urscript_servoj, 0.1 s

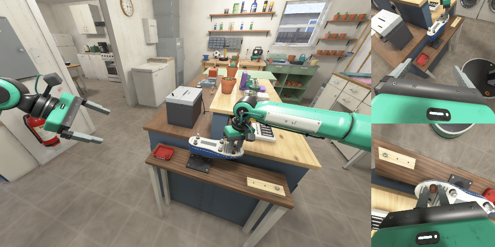R joints 99 37 -97 99 -83 87 -134, 593 -159 192, -1 -1 -100, -27 96 -1, 25. L joints 36 85 -8 124 118 -68 137, 470 324 373, 41 -64 -65, -91 -26 -32, 110. Torso joints 587. Base. Camera 143 11 618, 83 9 -55, 11 -99 0
servoj([1.7330, 0.6444, -1.7001, 1.7335, -1.4490, 1.5253, -2.3420]) # right
rq_move(196) # right
servoj([0.6241, 1.4875, -0.1426, 2.1614, 2.0618, -1.1807, 2.3905]) # left
rq_move(0) # left
set_torso([0.587])
set_base([0.000, 0.000, 0.0000])

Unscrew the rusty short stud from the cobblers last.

servoj([1.7441, 0.6473, -1.7133, 1.7405, -1.4457, 1.5137, -1.8687]) # right
servoj([0.6261, 1.4861, -0.1431, 2.1612, 2.0612, -1.1823, 2.3916]) # left
